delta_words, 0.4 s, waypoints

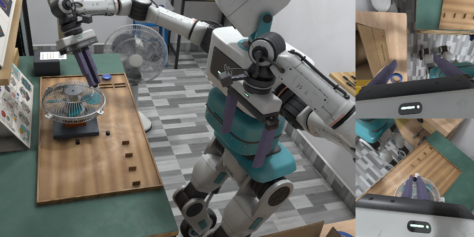R -220 645 1082, 43 84 -32, -61 1 -79, 14. L 218 558 696, 0 100 0, -45 0 89, 128. Base. Camera 865, 6 58 81, 99 -10 0

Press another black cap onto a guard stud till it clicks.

R right 22 down 43 near 36 ccw 7 close 14 L right 0 B500500500
